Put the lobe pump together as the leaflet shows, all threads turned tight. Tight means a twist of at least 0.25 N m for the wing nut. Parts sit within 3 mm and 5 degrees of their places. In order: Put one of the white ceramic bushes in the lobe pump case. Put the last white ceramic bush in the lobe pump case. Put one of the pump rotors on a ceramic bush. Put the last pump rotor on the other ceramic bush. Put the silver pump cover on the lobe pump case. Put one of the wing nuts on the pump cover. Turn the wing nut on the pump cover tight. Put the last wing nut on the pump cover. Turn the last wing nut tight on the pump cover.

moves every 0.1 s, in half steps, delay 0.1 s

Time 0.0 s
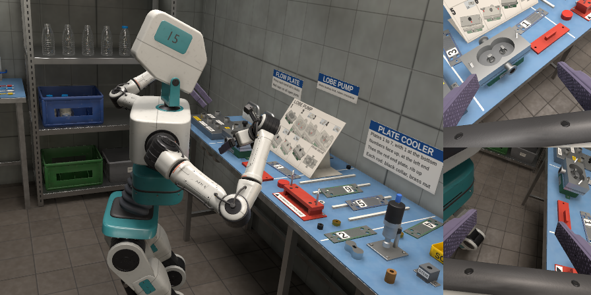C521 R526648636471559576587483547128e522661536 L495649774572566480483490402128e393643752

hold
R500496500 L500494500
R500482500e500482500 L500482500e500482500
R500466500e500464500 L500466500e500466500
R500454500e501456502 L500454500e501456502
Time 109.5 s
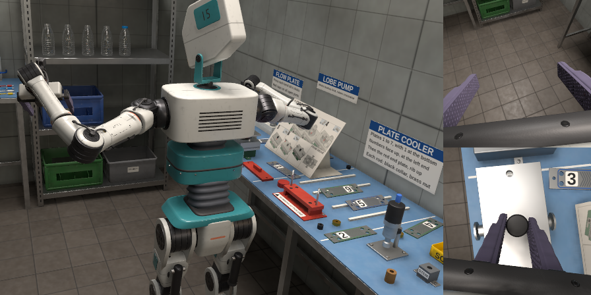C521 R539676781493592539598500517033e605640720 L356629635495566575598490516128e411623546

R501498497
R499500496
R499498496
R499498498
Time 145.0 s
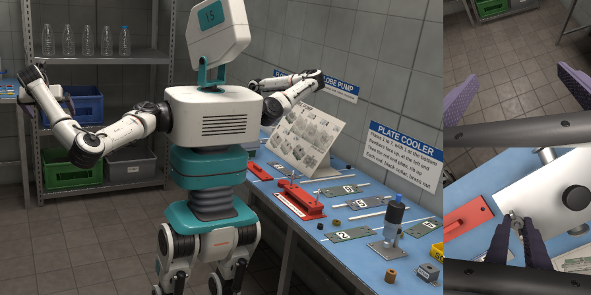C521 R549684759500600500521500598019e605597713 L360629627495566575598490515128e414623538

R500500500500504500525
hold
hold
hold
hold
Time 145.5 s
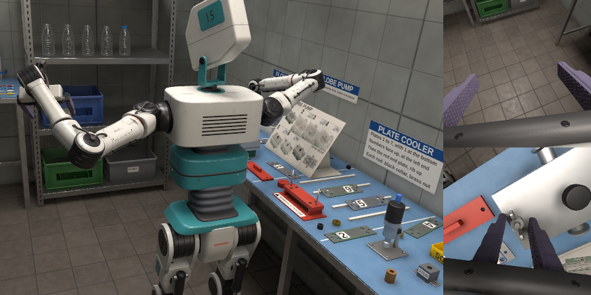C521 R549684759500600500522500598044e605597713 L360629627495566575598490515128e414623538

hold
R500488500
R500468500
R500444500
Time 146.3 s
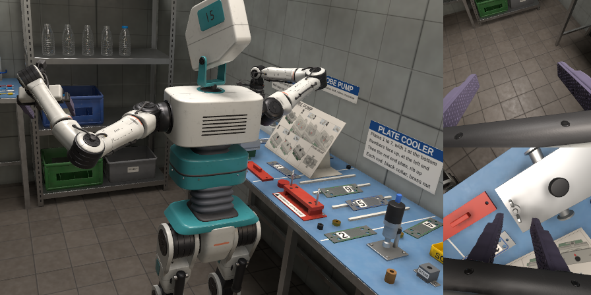C521 R552665761500600503528497596044e608593709 L360629627495566575598490515128e414623538

R547448531516530498500
R549458530516530498497
R549460532516530498500
R549460532517530500500
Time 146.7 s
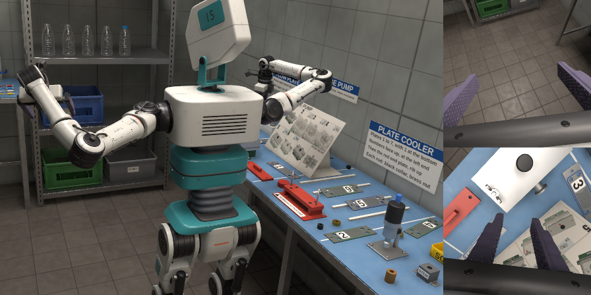C521 R563654768503599515549485586044e613595704 L360629627495566575598490515128e414623538

R549458530517530500500
R549458530518530501500
R547458531518530501500
R548460533519530503500
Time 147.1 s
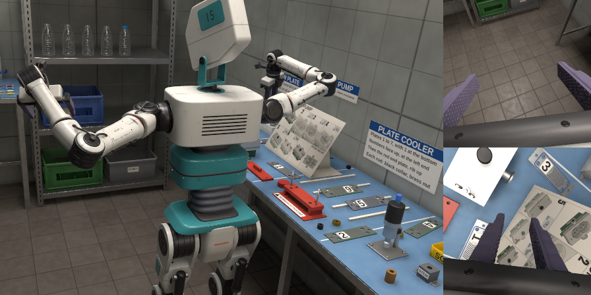C521 R573645775506596527568476569041e616597701 L360629627495566575598490515128e414623538

R549458532519530503500
R549458530519528505500
R549458530519528505500
R538468524515522505500
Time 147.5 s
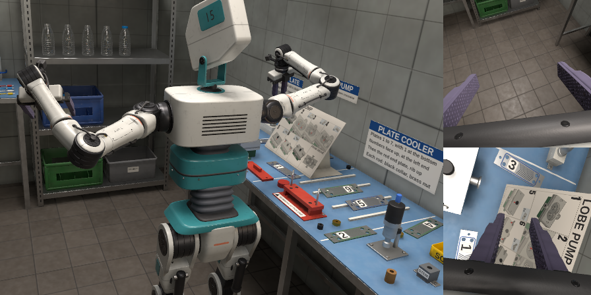C521 R584636782510592539582471549041e619600698 L360629627495566575598490515128e414623538

R518484512507510501500
hold
hold
hold
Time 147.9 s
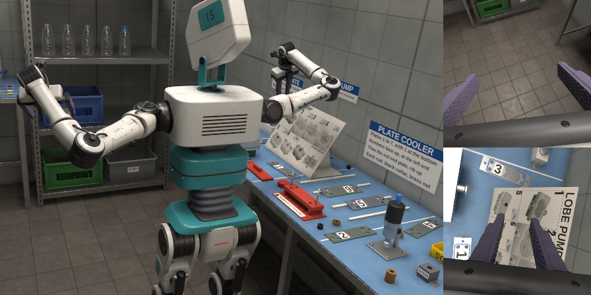C521 R586633783511591541585470544041e619600698 L360629627495566575598490515128e414623538

hold
B501500500
B504500500
B510500500
B517500500
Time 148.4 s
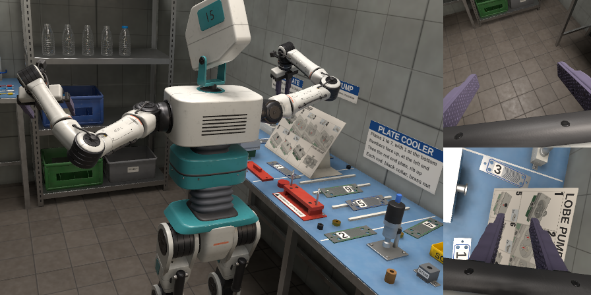C521 R586633784511590541585470544041e619600699 L359629628495566575598490515128e414623538

B524500500
B531500500
B537500500
B543500501
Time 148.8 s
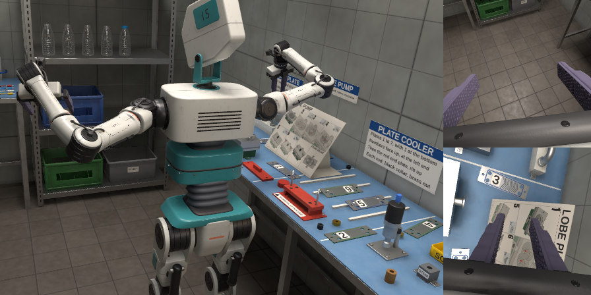C521 R581633795511590541585470544041e614600708 L354628639495566575598490515128e409623548

B548500501
B553500500
B558500500
B562500500
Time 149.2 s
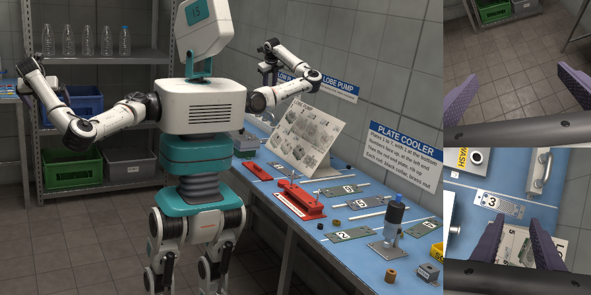C521 R572633815511590541585470544041e606600727 L345629659495566575598490515128e401623566

B565500500
B567500500
B569500501
B571500501
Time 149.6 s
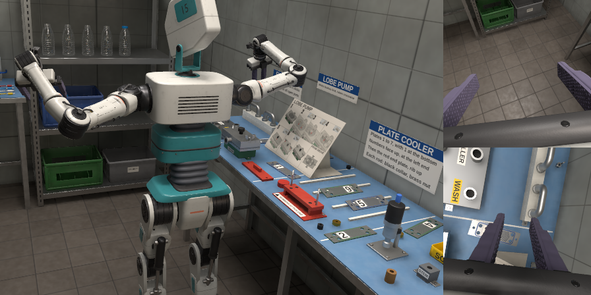C521 R558633845510591541584470544041e590600760 L331629688495566575598490516128e386623599

B572500501
B571500500
B570500500
R499500498 B568500500
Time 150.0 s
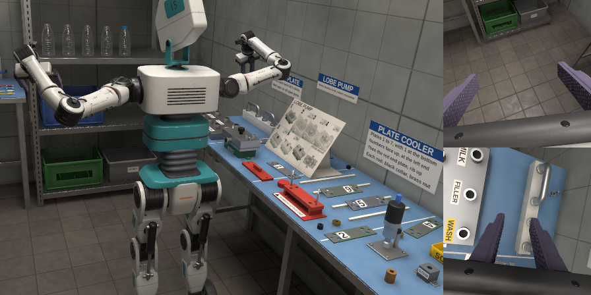C521 R544634874511591541584470545041e577600789 L318629717495566575598490516128e373623628

B566500501
B563500501
B560500500
B556500500
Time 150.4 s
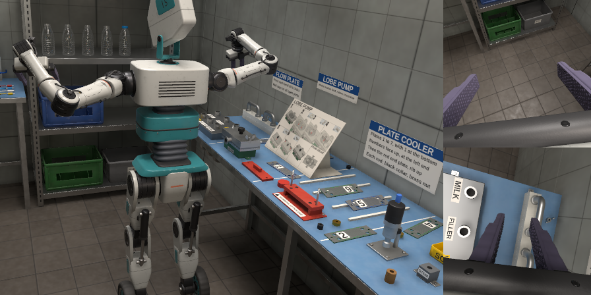C521 R533634897510591541584470545041e568600809 L308629740495566575598490516128e364623647

B551500500
B546500500
B540500500
B534500501
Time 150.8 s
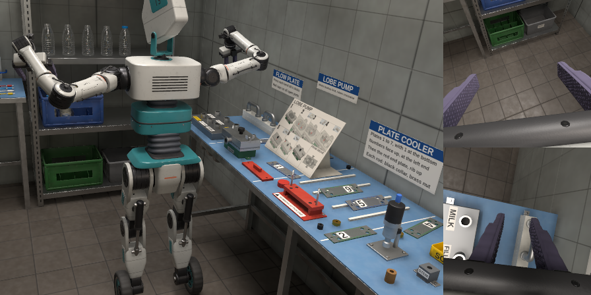C521 R524634917510591541584470545041e558600829 L298629760495566575598490516128e354623668

B527500501
B521500500
B514500500
B507500500
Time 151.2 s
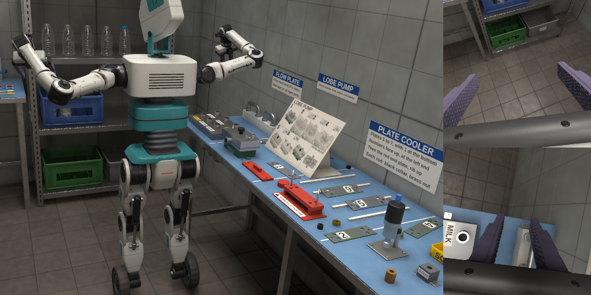C521 R519634928510591541584470545041e552600842 L293629770495566575598490516128e348623681

hold
hold
hold
hold
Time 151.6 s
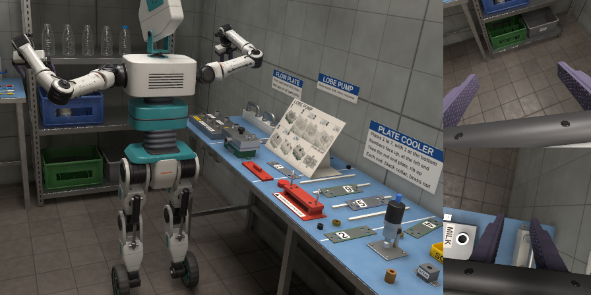C521 R519634928510591541584470545041e552600843 L293629770495566575598490516128e348623681

R506504500500502500500
R538526498499514507500
R571548495498528512500
R587560495497534514500
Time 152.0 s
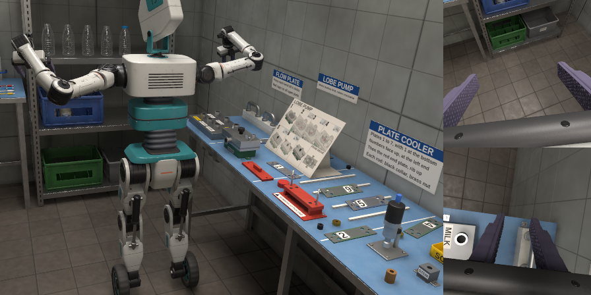C521 R527639927510591539590474536041e554608841 L293629770495566575598490516128e348623681

R587560495496536512500
R586560493498536512500
R588558493498536512500
R588560493497534510500
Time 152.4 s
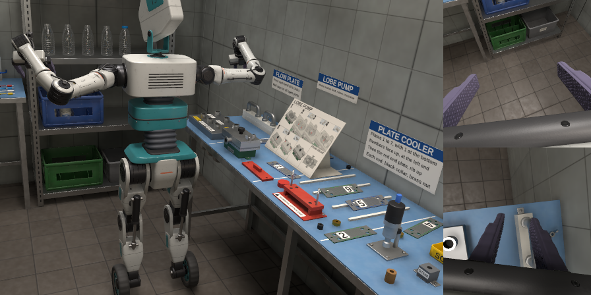C521 R546652926510593535598485511041e556625839 L293629770495566575598490516128e348623681

R588558495497534510500
R588558495497536510500
R588558495499536507500e502520488
R587558495499536507500e501514491
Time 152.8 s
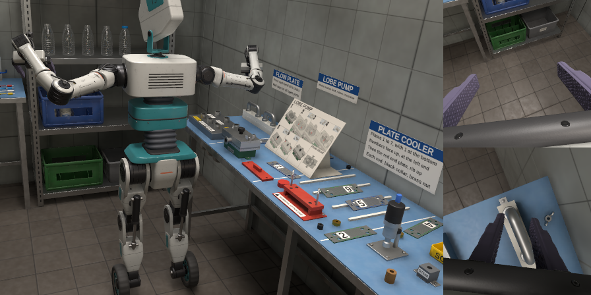C521 R565665925511595530599493485041e556634837 L293629770495566575598490516128e348623681

R586558493499536507500
R584558494499536507500
R578560496499534507500
R562562499500526504500
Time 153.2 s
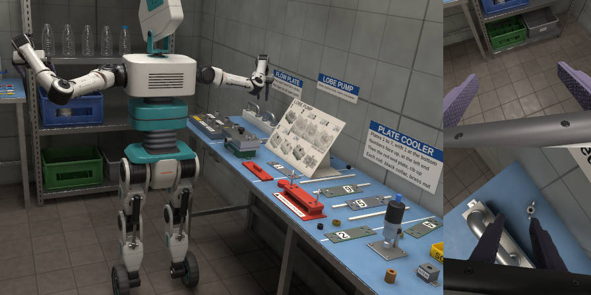C521 R583679924512596525591499459041e556635838 L293629770495566575598490516128e348623681

R543562500501516502500
R522558500502508499500
R507548501
R501530502
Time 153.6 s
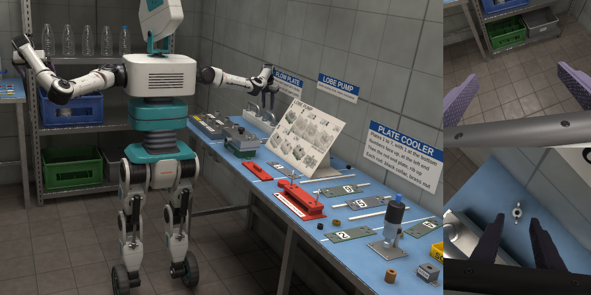C521 R589691924513596524588500452041e555636838 L293629770495566575598490516128e348623681

hold
hold
hold
R504528505
R507554512
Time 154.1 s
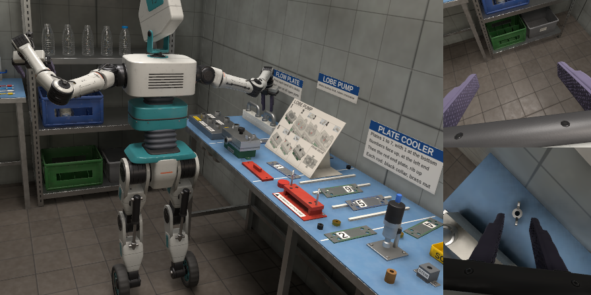C521 R589693924513596524588500452041e554638838 L293629770495566575598490516128e348623681

R507560512
R507548512
R506538509
R505528507500500500500
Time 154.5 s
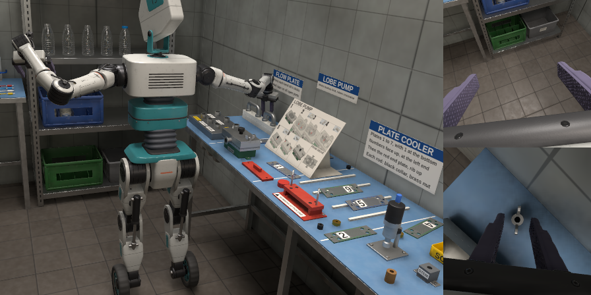C521 R590705926513596524588500452041e552641842 L293629770495566575598490516128e348623681

R501518504
hold
hold
hold
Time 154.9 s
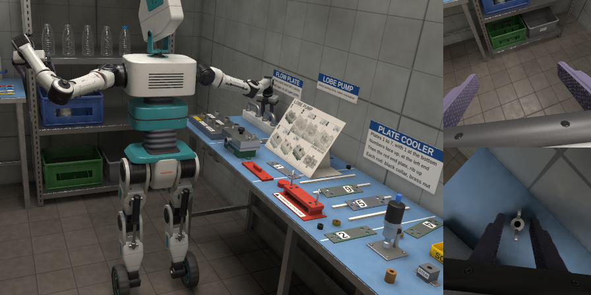C521 R591709927513596524588500452041e551641843 L293629770495566575598490516128e348623681

hold
hold
R502498499
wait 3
R500500500500500500460
hold
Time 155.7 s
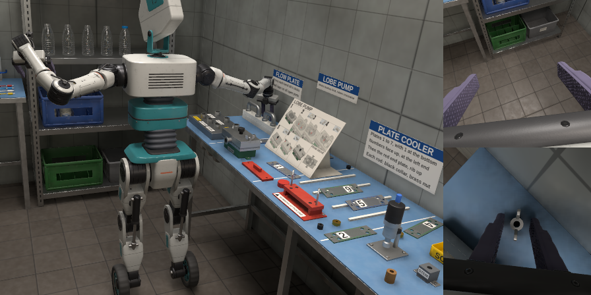C521 R591708927513596524588500452041e551641843 L293629770495566575598490516128e348623681

hold
hold
hold
hold
R499492498
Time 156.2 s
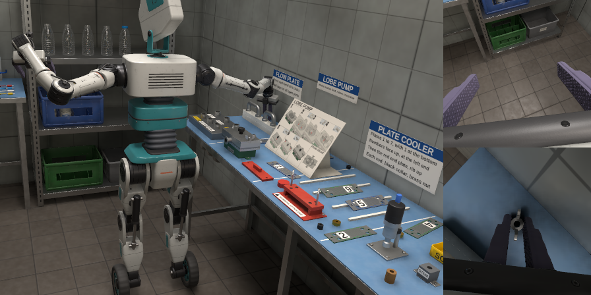C521 R591708927513596524588500452020e551641843 L293629770495566575598490516128e348623681

R499478496
R498462494
R496446495
R495432493e513478488
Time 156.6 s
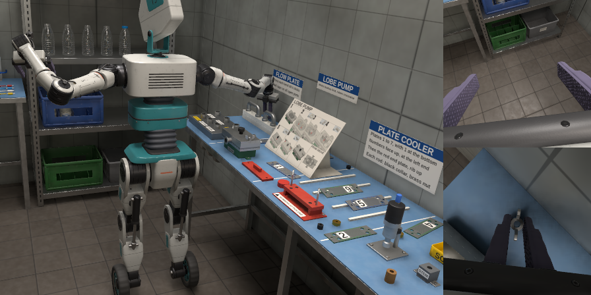C521 R591704926513596524588500452020e552639841 L293629770495566575598490516128e348623681

R494420490e511480489
R484412491500496500500
R465412495501490497500
R447418498502486495500
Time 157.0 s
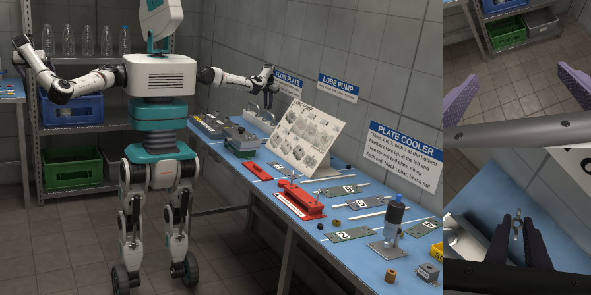C521 R588684925513596525589500454020e556634838 L293629770495566575598490516128e348623681

R434428501503482492500
R424436505503476492500
R421440506503476492500
R419440507503476492500
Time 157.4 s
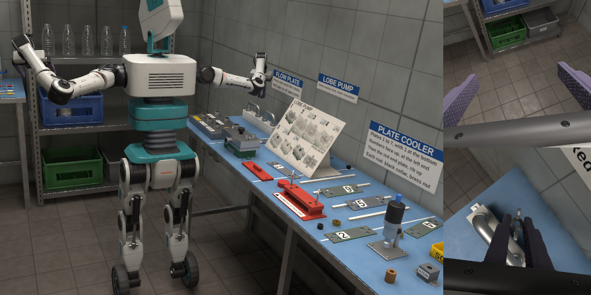C521 R573668925515594530595495468020e556635836 L293629770495566575598490516128e348623681

R417440508503476492500
R419438507503476492500
R419440507503476490500
R419440507504474490500
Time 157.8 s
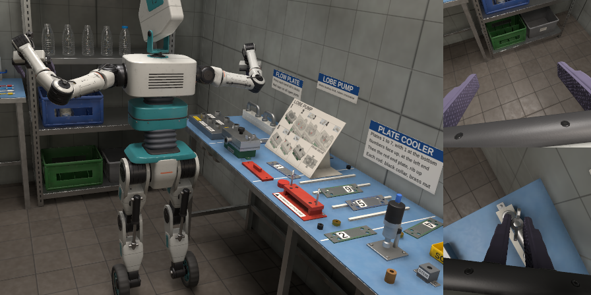C521 R557656926516592535598489483020e556631838 L293629770495566575598490516128e348623681

R419438507504476490500
R438452506503482492500
R471478503
hold
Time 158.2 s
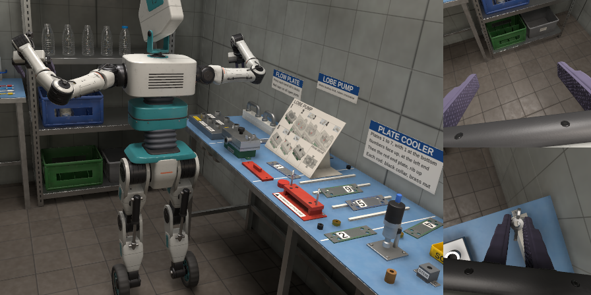C521 R541644927518590540598481499020e556619840 L293629770495566575598490516128e348623681

hold
hold
B498500500
B491500500
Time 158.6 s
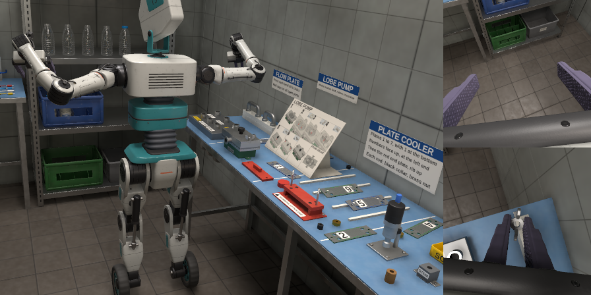C521 R540644927517590540598481499020e556619840 L293629770495566575598490516128e348623681

B482500500
B473500500
B465500500
B457500501
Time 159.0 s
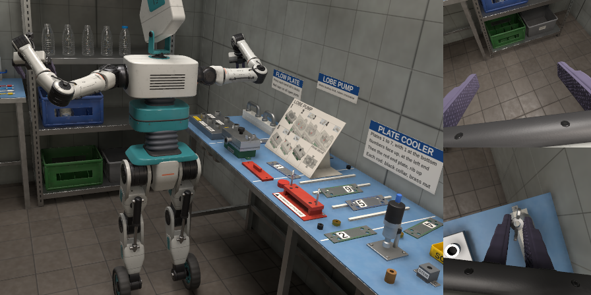C521 R544644919517590540598481499020e561618830 L297629762495566575598490516128e353623671

B450500501
B444500500
B440500500
R499500498500498500500 B436500501
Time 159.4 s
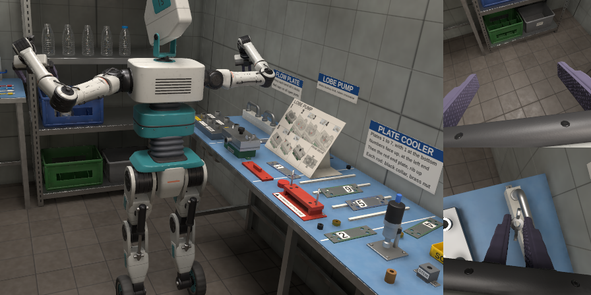C521 R554644899517590540598481499020e571619808 L307629741495566575598490516128e363623649

B433500501
B432500501
B432500500
B433500500
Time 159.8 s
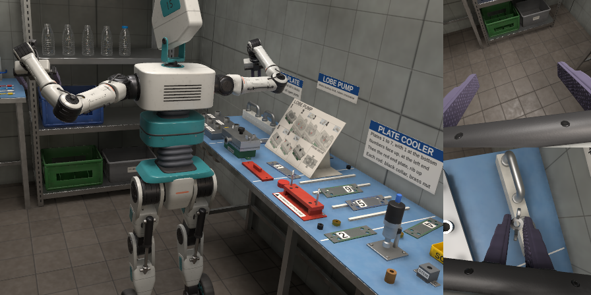C521 R564644875517590540598481501020e580619788 L318629717495566575598490516128e373623629

B435500501
B439500501
B443500500
B449500500
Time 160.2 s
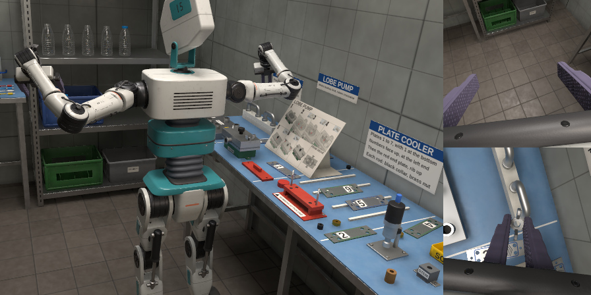C521 R577644846517590541598481501020e595619757 L331629688494566575598490517128e388623597

B456500501
B464500501
R499500503 B471500500
B480500500
